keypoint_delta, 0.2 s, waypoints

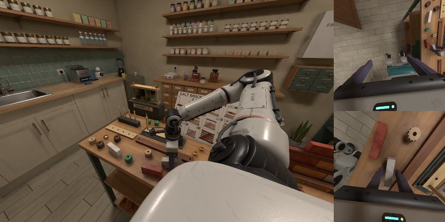R 23 490 368, 0 100 0, 6 0 100, 47. L -299 33 -33, 0 100 0, 45 0 89, 128. Base. Head -63 29. Camera 525, 0 48 88, 100 0 0

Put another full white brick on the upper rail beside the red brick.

R500500500502500540498500460
